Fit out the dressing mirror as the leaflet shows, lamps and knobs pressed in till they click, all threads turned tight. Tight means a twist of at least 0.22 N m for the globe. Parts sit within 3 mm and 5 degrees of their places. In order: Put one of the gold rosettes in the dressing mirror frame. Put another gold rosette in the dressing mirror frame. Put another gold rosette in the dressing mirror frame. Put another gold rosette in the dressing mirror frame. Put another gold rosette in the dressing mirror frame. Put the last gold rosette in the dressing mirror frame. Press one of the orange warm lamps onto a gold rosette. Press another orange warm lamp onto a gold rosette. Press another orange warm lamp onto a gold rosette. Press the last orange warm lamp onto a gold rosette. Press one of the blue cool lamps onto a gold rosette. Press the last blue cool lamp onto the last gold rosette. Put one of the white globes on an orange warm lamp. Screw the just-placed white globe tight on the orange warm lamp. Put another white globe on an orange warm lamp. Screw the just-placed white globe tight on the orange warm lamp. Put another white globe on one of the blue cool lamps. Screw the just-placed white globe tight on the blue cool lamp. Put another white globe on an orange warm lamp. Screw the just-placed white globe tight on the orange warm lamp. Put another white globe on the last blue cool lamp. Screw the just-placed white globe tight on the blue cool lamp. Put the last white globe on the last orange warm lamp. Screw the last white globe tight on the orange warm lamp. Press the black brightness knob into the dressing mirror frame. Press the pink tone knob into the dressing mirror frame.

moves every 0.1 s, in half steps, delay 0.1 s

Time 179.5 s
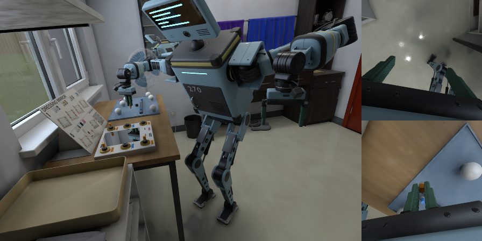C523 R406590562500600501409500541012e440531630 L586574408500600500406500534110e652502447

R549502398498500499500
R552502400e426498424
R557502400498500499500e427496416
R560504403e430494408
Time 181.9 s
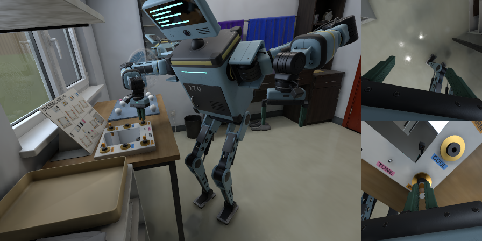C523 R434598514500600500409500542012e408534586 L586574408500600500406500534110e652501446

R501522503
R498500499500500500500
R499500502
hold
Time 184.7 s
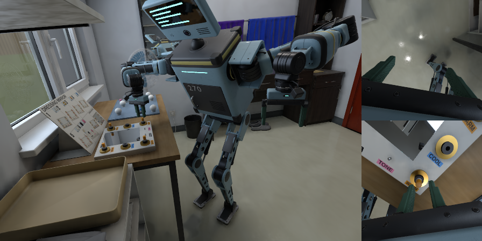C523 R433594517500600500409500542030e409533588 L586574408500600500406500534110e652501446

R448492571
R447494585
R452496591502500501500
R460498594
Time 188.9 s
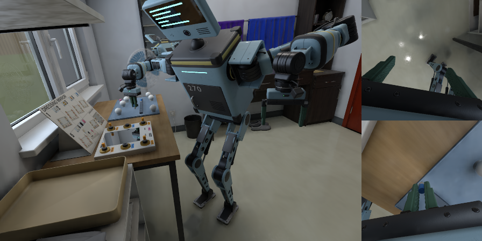C523 R414592559500600501409500541012e443531632 L586574408500600500406500534110e652501446

R489498393
R491500394498498499500
R493502393500498500500
R496502393
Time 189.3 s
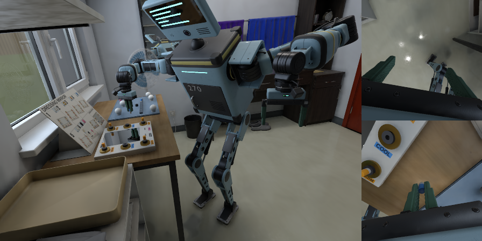C523 R411591536500600500408500539012e423531614 L586574408500600500406500534110e652501446

R501502393497498501500e442498397
R503500393e451492398
R506500392498498499500
R508502394500498500500
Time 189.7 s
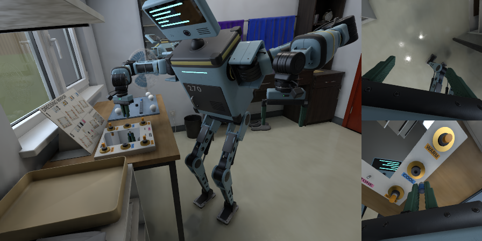C523 R412591513500600500408500539012e410531592 L586574408500600500406500534110e652501446

R511500393500498500500
R514500395
R516500397497498501500
R518502396497496501500
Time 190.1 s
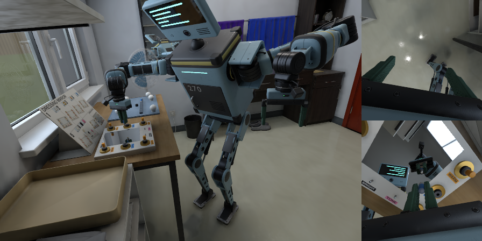C523 R415591490500600501407500537012e405532568 L586574408500600500406500534110e652501447

R521502395e506498397
R524504395500498500500e513496393
R524504398
R527506402
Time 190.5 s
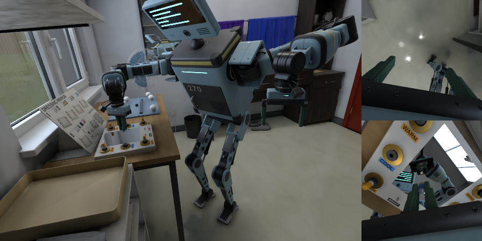C523 R419592467500600501407500536012e406532545 L586574408500600500406500534110e652501447

R526508409
R522514433500498500500
R515516457
R506510480
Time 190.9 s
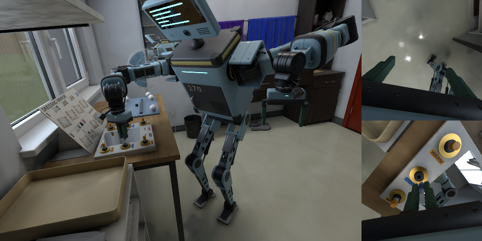C523 R425594449500600501406500535012e413534525 L586574408500600500406500534110e652501446

R500502493497500501500
hold
hold
hold
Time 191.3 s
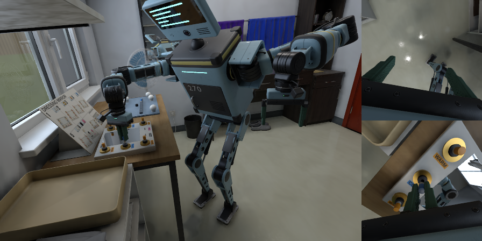C523 R425595448500600500406500535012e414534524 L586574408500600500406500534110e652501446

R497502501
R494506501
R496510499
R497510501
R500512500
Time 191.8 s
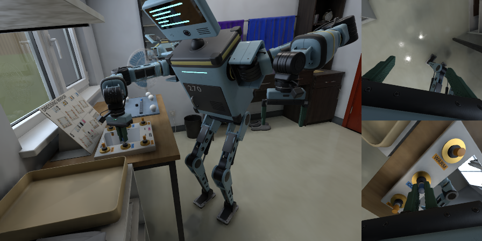C523 R424596448500600500406500535012e414535524 L586574408500600500406500534110e652501447

R500512500
R502512501
R500510500
R500510500
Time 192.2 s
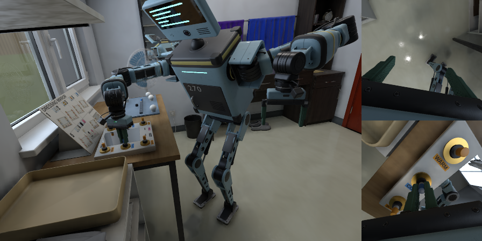C523 R424599448500600500406500535012e414536524 L586574408500600500406500534110e652501447

R500514500
R500518500
R500524500
R500526500
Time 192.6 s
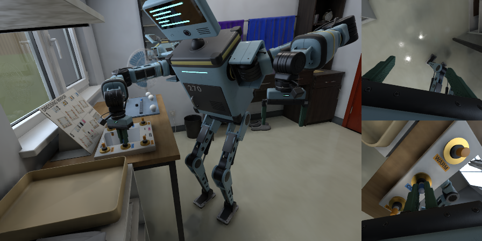C523 R424599448500600500406500535012e414537524 L586574409500600500406500534110e652501446

R498502499
hold
hold
hold
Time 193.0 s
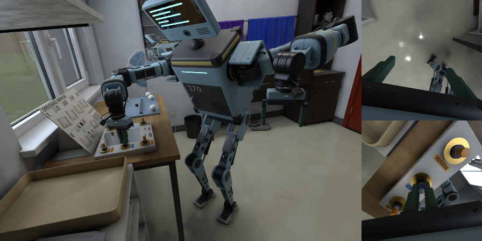C523 R424599448500600500406500535012e414537524 L586574408500600500406500534110e652501446

hold
hold
R500502500
R500500500
R500496500
hold
hold
R500500500
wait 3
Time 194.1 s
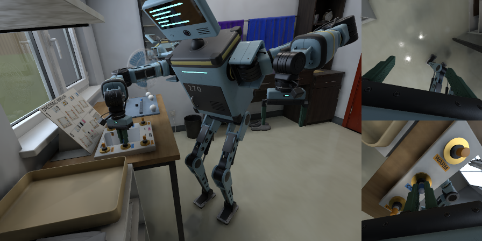C523 R424599448500600500406500535012e414537524 L586574408500600500406500534110e652501447

R500500500500500500518
R500498500
R500498500
hold
R500498500
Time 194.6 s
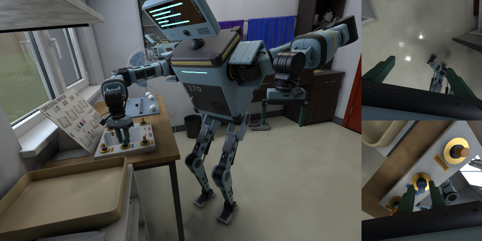C523 R424598448500600500406500535030e414536524 L586574408500600500406500534110e652501447

hold
R500492500
R499478502
R499466509
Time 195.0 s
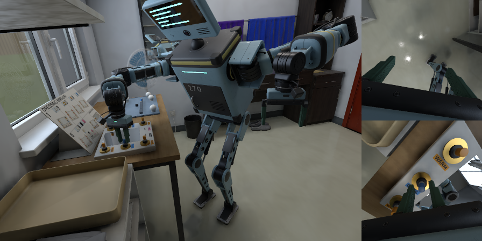C523 R424597448500600500406500535030e414536524 L586574408500600500406500534110e652501446

R497466529
R496470555
R493476585
R490484602
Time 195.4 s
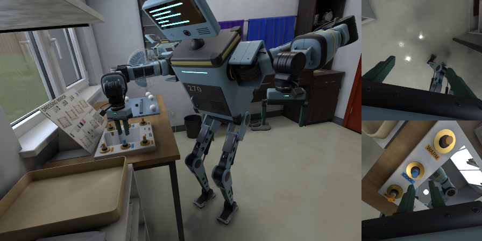C523 R424590457500600500406500535030e411533530 L586574408500600500406500534110e652501446

R490490610
R492496611
R492498611500502500500
R492498611e499492611
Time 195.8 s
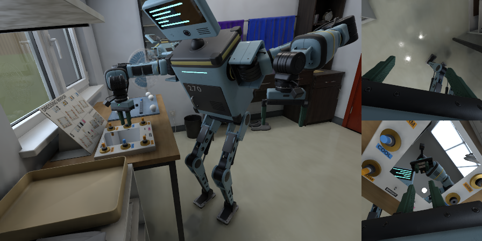C523 R421588480500600500406500535030e405532553 L586574408500600500406500534110e652501447

R492500611
R490500612503500499500
R490500612
R490498610
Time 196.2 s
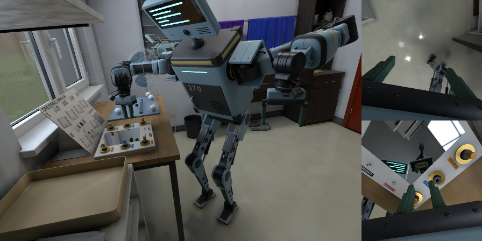C523 R419588507500600500406500535030e407531583 L586574408500600500406500534110e652501446

R490500610502502501500
R492500611
R492498611
R490498610
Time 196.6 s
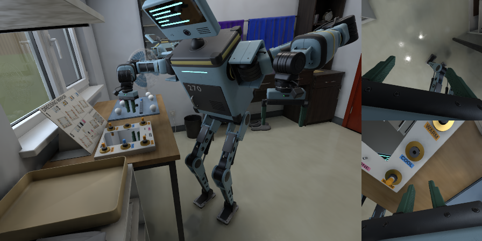C523 R417588528500600500407500536030e415531602 L586574408500600500406500534110e652501446

R490500612
R490500612e591504594
R492498611503502499500e594508582
R492498611e598510570
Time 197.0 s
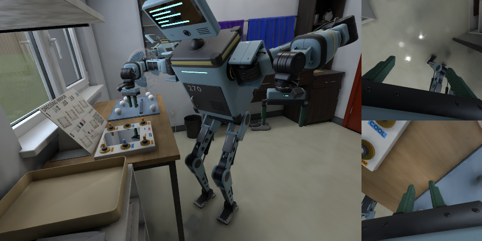C523 R415589552500600499407500536030e432531624 L586574408500600500406500534110e652501446

R490498610
R490500612
R490498612
R492498611e587500529
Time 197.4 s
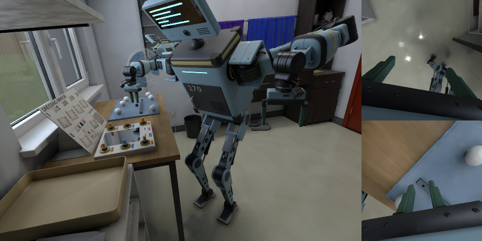C523 R413588576500600499407501537030e454532638 L586574408500600500406500534110e652501447

R492498611503502499500e579502523
R492498611e569502516
R492498611e561498510
R490500612e558498508
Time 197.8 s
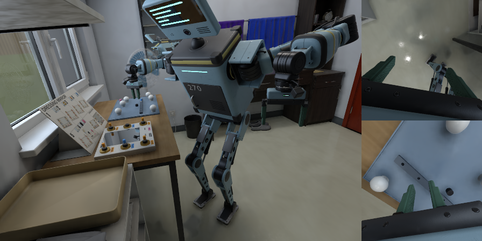C523 R410588603500600499407501538030e475531645 L586574408500600500406500534110e652501446

R492500611e545500505
R492500611e537500503
R492504611503500499500e523500501
R491510608e514500500
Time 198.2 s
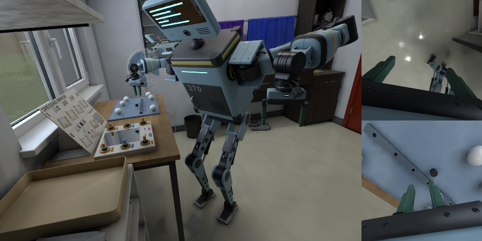C523 R409589624500600499407500538030e482532645 L586574408500600500406500534110e652501447

R493516605e507502500
R495522591e500508500
R494526561
R496526531
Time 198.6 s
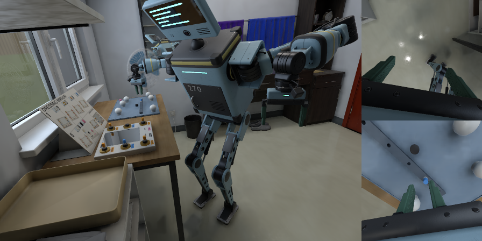C523 R407593645500600500408500538030e484532646 L586574408500600500406500534110e652501447

R498516513
R501504503500502500500
hold
hold
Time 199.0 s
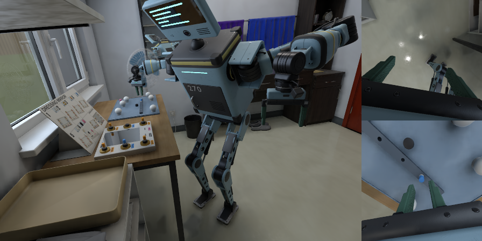C523 R407596647500600500408500539030e483533646 L586574408500600500406500534110e652502447

hold
R498514499
R498530499
R498542499
R500544500e498520499
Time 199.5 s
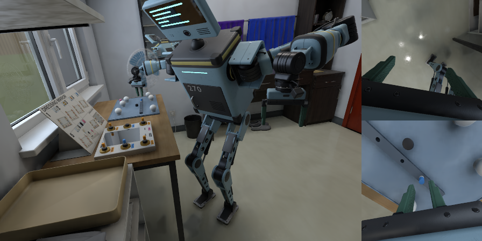C523 R406599647500600500408500539030e483534645 L586574408500600500406500534110e652502447

R500536500
R500526500
R500512500
R500504500
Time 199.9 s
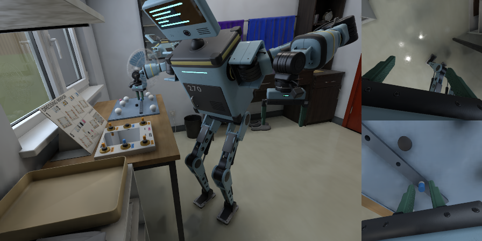C523 R406606647500600500408500539030e482537645 L586574408500600500406500534110e652501447

hold
R500500500500500500470
hold
hold
